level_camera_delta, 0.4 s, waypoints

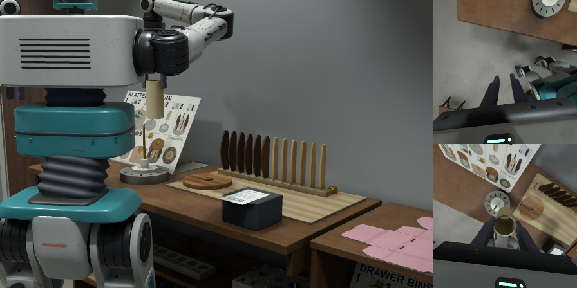R -205 153 1809, 1 100 -2, 93 -1 -37, 56. L -613 174 1658, 0 100 0, 92 0 -39, 30. Base. Camera 482, 0 19 98, 100 0 0

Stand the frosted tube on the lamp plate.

R458511520501499500490 L500499500500500500500 B500500500
